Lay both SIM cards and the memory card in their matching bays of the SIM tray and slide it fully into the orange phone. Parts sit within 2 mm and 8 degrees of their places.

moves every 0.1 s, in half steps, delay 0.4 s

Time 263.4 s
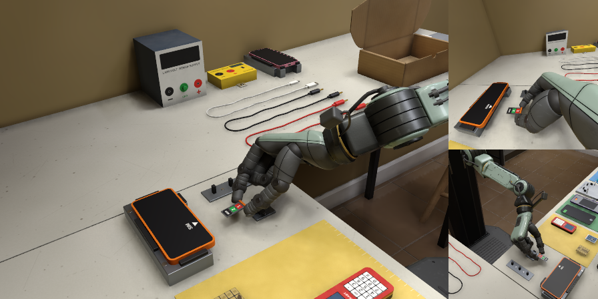C532 R499610383438571466452501588008t520537648i521573650m508554576r486551568e630562413

hold
hold
hold
hold
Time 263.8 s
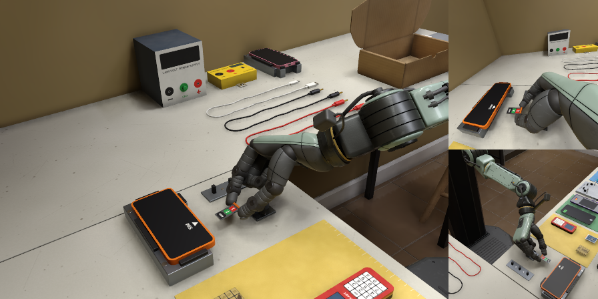C532 R497610382438571465452501588008t520537648i521573650m508554575r486551568e627562412

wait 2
R490500491500504506500
R481502483500508513500
R479502482502506510500
R482500485502502506500
R488500490
R492498495
R494500496
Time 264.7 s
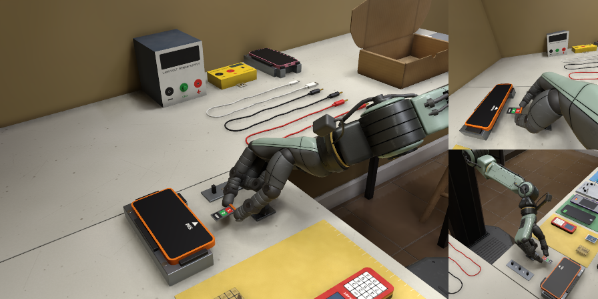C532 R495610380434568467455498589008t520537648i521573650m508554575r486551568e625561411

R494500496
hold
hold
hold
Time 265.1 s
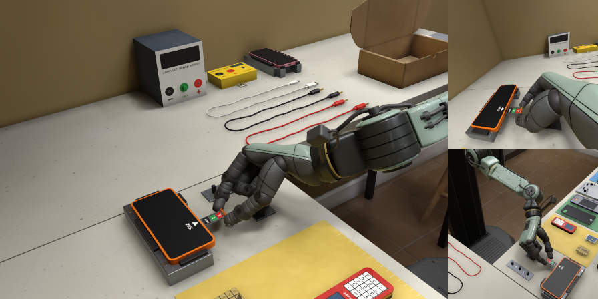C532 R492610378432566469455496589008t520537648i521573650m508554575r486551568e622561409

hold
hold
hold
hold
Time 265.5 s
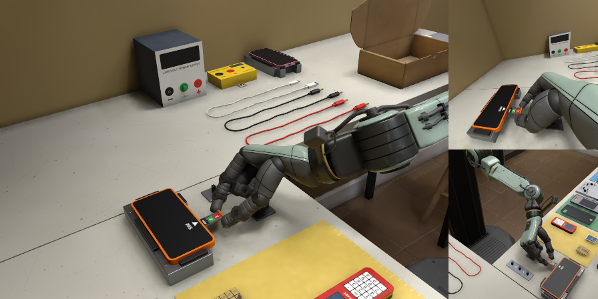C532 R491610377432566469455496589008t520537648i521573650m508554575r486551568e621560408

hold
R498500501
R497500499
hold
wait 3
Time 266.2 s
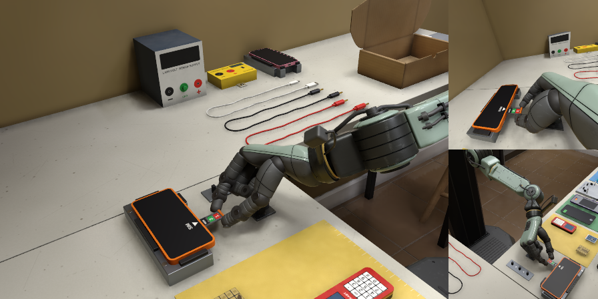C532 R491610377432566469455496589008t520537648i521573650m508554575r486551568e621560408

hold
hold
hold
hold
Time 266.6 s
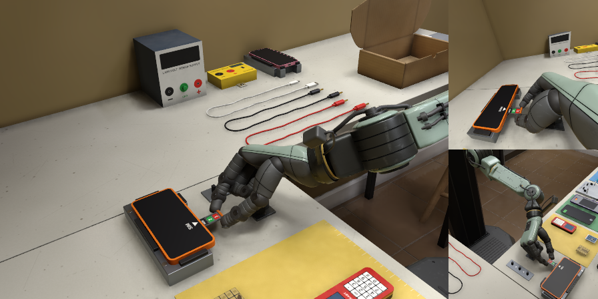C532 R491610377432566469455496589008t520537648i521573650m508554575r486551568e621560408

R497500497
R492500495
R489500493
R489502493
R489500493
R489500493
R489500493
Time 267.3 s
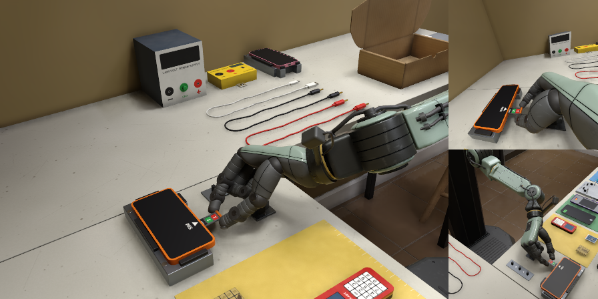C532 R490610377432566469455496589008t520537648i521573650m508554575r486551568e620560407

R491500493t501506499i501494498
R494500496t500502500i500498500
Rt500499500i500501500
hold
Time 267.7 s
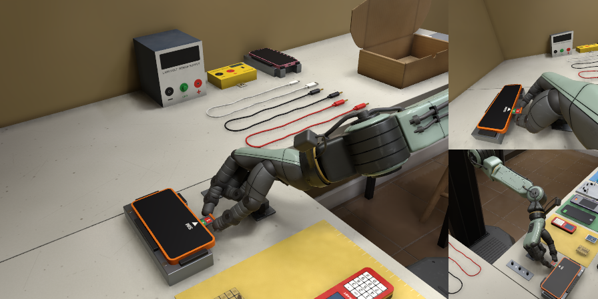C532 R487610375432566469455496589008t520537648i521573650m508554575r486551568e617559406

Rt500499500i500501500
Rt500499500i500501500
Rt500497500i500503500
Rt500496500i499504500
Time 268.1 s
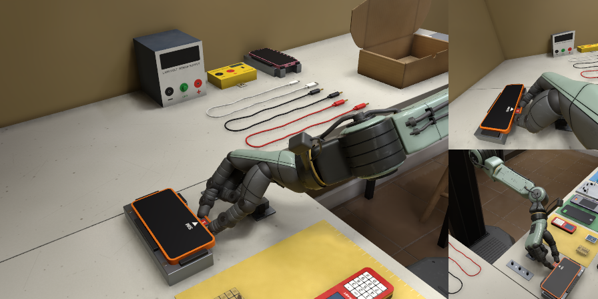C532 R486610374432566469455496589009t520536649i521574651m508554575r486551568e616559405

Ri499505500m500499503r500499503
Rt500499500m500499505r500498507
Rm500499509r500497508
Rm500501506r500499507
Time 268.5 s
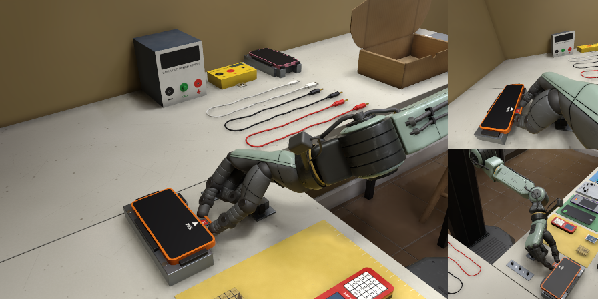C532 R486610374432566469455496589012t520534649i521576650m508554575r486551568e616559405

Rm500500504r500500505
Rm499500503r500500503
Rr500500502
Rm500500503
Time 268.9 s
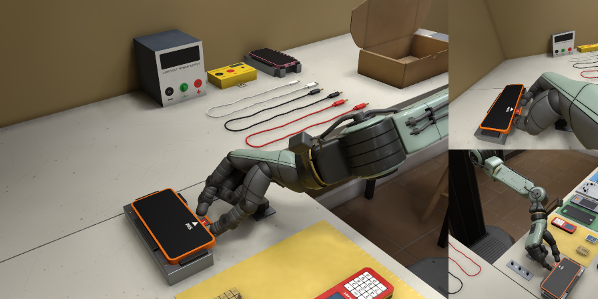C532 R486610374432566469455496589016t519531649i520581650m508553579r486549573e616559405

Rm500500503
hold
R508500505498502501500m500500502
R519500510498504501500
R518502508498512501500
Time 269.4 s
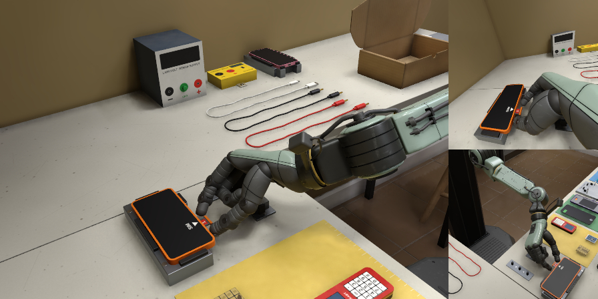C532 R486610374432566469455496589016t519532649i520581651m508552587r486549579e616559405

R512502504498522501500
R508502499498528501500
R508504497498528501500
R503504497496524501500
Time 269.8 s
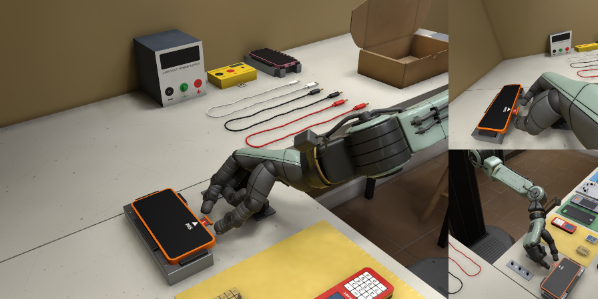C532 R488610376431566470458497591016t519532649i520581651m508552589r486549579e617559406

R506506498497518499500
R506506500497510499500r501499500
hold
R501506502498502501500
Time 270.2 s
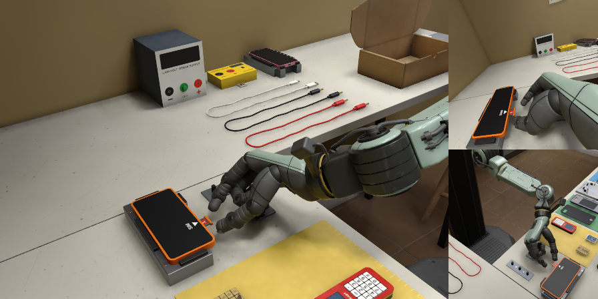C532 R490610376425564483476498597016t519532649i520581651m508552589r486549580e614558402

hold
hold
hold
Rt518506500i500513501m499502504r500500502
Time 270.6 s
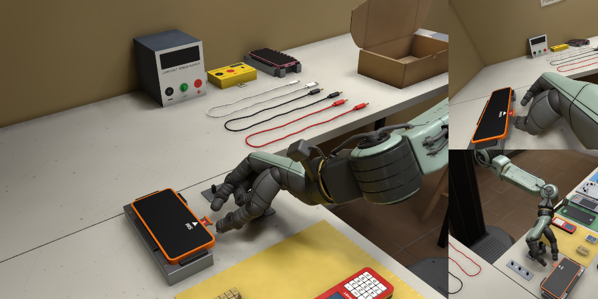C532 R490610376425565487483499598016t519532649i520581651m508552589r487548580e611557399

Rt546528491i502546495m498514538r500500519
Rt559550473i507570481m496565561r496532557
R501508504t542566455i513569468m498617533r491594555
Rt503568447i510540476m500614491r488619520
Rt486545465i507516487r494588485
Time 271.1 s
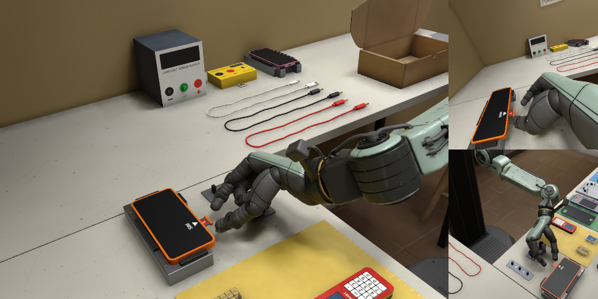C532 R490610376425565488483499599017t524533649i520584651m508552590r487548580e611557399

Rt489519485i503507493m501526484r496542479
R498510529t496500501i498492508m498515489r499516488
R498508535t498483512i490457528m497467504r499490504
Rt487466516i488417533m498415484r503433503
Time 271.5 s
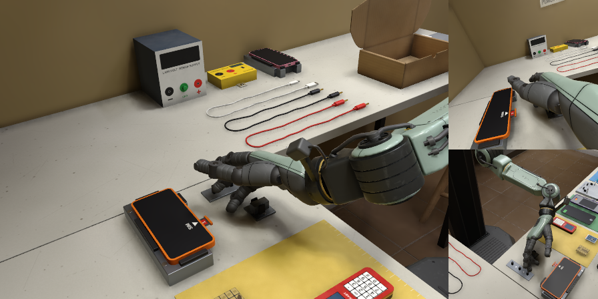C532 R490609375424564488483499599041t586591614i530660628m504641649r483597644e611557399

R495508521500498500500t473452510i494407517m500407454r505405465
R494510500t462451495i499437502m503441441r503418443
R498508490498496501500t473467491i501473497m502482460r503465449
Rt485482493i500495499r501492473
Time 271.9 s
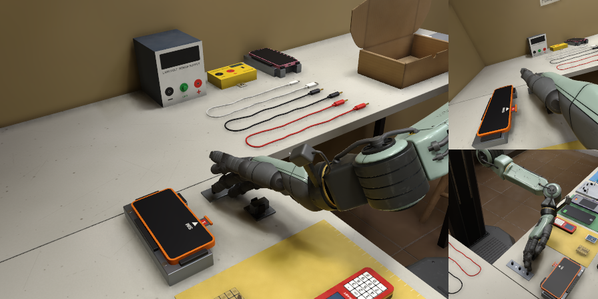C532 R491610374424564488484500599015t571617595i529654633m507648647r481645638e611557398

R513504495t493495496i501497499r501498489
R506506498t498497497i501496499r501500492
R492506496t497497498i501494498r501500492
R483506494
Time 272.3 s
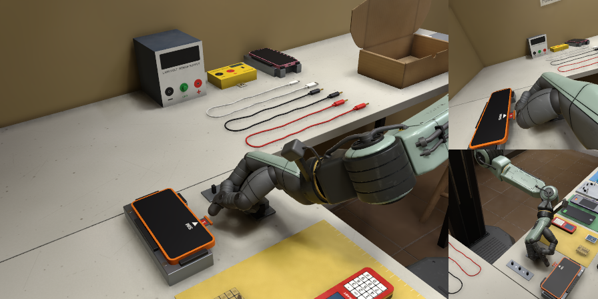C532 R489611377425564488483499599000t537560603i522564651m507554594r485551590e611557399

R483508494r501500497
R487504494i500498500r501500498
R490500495i499500500
R490500495i500499500r500500504
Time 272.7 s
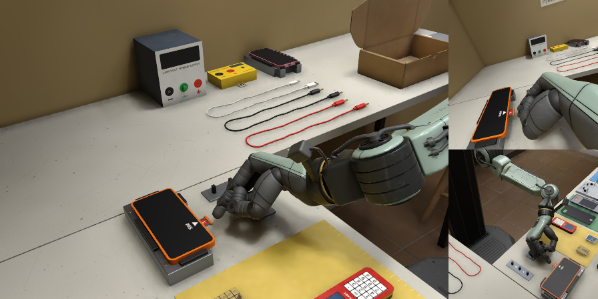C532 R490610376425565487483499598000t529554597i523560650m508553590r486549577e611557399

R489500493i500501500r499500506
R488500491
R488498491
R488498490r500500501
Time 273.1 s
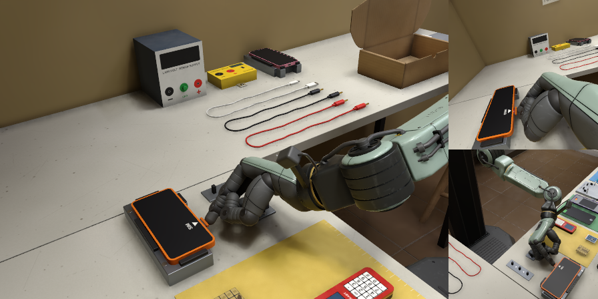C532 R487611374425565487483500599000t527553596i523557649m508553590r487549573e608555397

Ri500502501
hold
Ri500501500
R486498492i500499500
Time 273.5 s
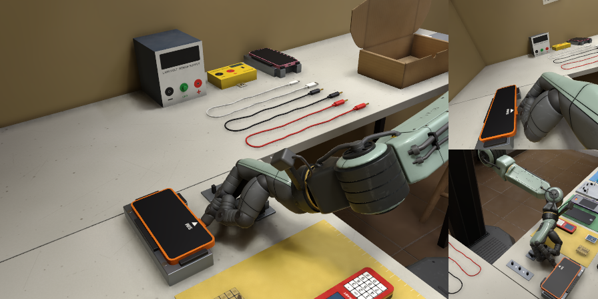C532 R486612374425565487483500599000t527553597i523558649m508553590r487549579e606554396

R489498493
R497498499i500499500
R507498506i500498499
R517494513i501497499
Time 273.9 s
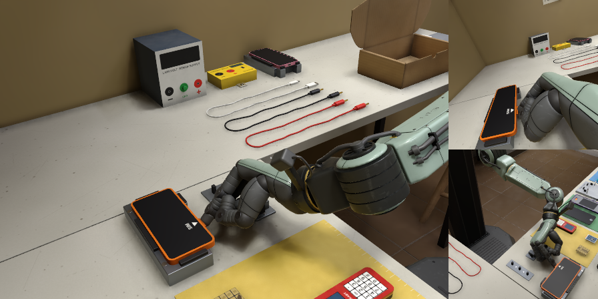C532 R486611373425565488483500599000t527553596i523559650m508553590r487549580e605554395

R528486519
R531482521i500501500
R525484516
R514492508
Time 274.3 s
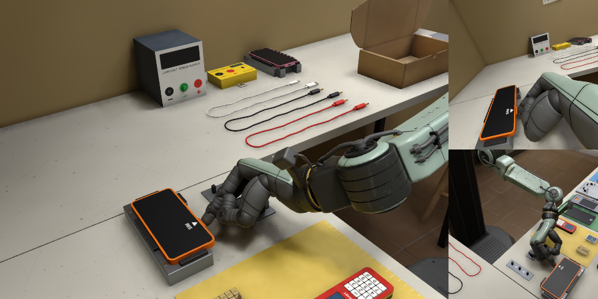C532 R486611374425564487483500599000t527553596i523558649m508553590r487549580e607555396

R503498501i499502501
hold
hold
Ri500501500
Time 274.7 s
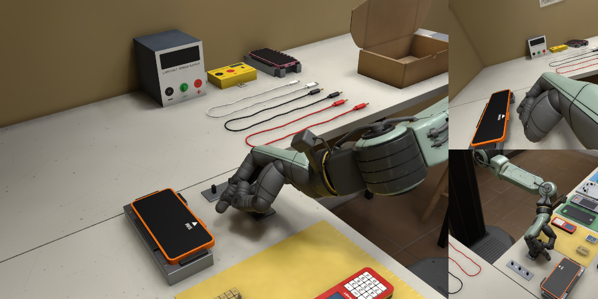C532 R492608377425564487483500598000t527552597i524556648m508553590r487549580e614558401

hold
hold
hold
hold
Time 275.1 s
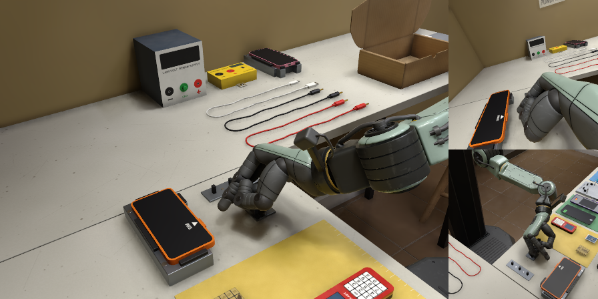C532 R493608378425564487483500598000t527552597i523557649m508553590r487549580e615558401

R512484504
R526466507
R540450511
R548436514
R550434516
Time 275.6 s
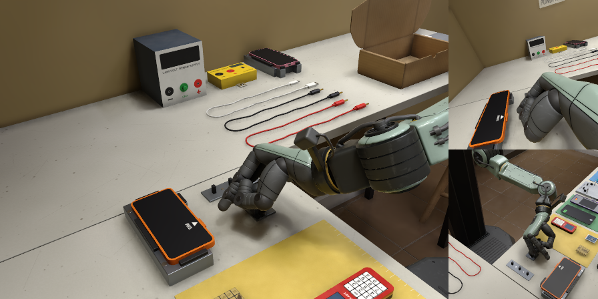C532 R493607378425564487483500599000t527552597i523556648m508553590r487549580e615558401

R547438513
R536450510
R524466508
R511484502
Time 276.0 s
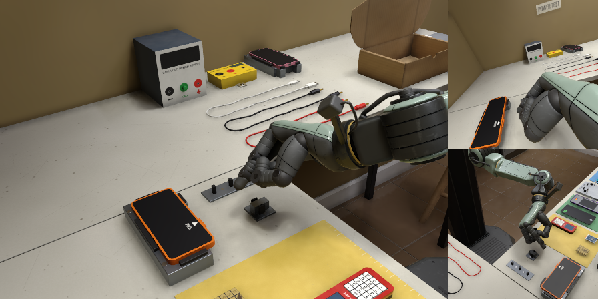C532 R501597380425564487483500598000t527552597i523556648m508553590r487549580e623561406

R503496501
hold
hold
hold
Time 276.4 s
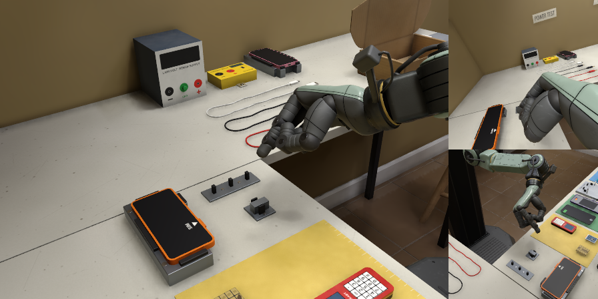C532 R509586382425564487483500598000t527552597i523556648m508553590r487549580e629562410

hold
hold
hold
hold
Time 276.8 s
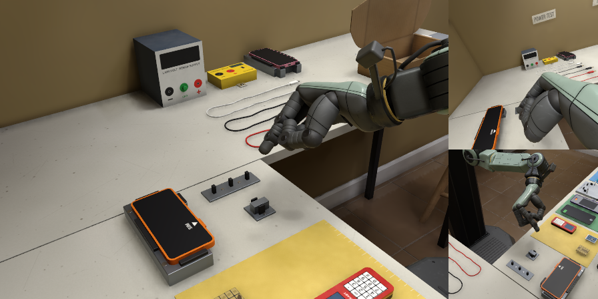C532 R509585382425564487483500599000t527552597i523556648m508553590r487549580e630562410

hold
hold
hold
hold
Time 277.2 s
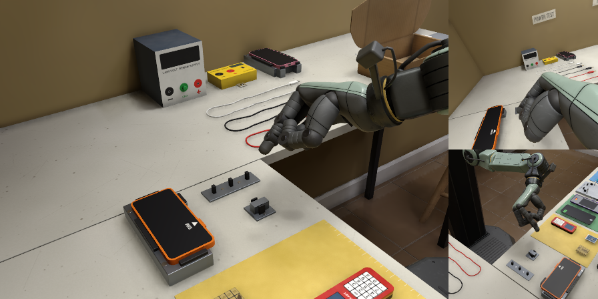C532 R509585382425564487483500599000t527552597i523556648m508553590r487549580e630562410

done
